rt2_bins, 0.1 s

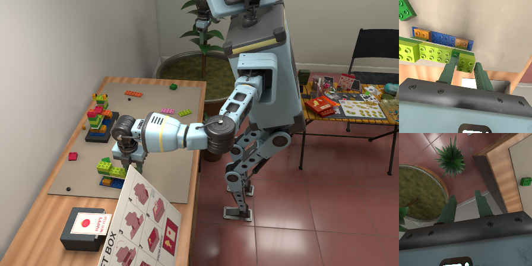R 338 -297 202, 0 0 -100, 19 98 0, 39. L 440 605 99, 0 0 -100, -100 3 0, 39. Base. Camera 77 1271 963, 13 -72 -68, -98 -18 1

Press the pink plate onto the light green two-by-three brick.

0 128 128 128 128 128 128 164 128 121 138 128 128 121 164 128 128 128
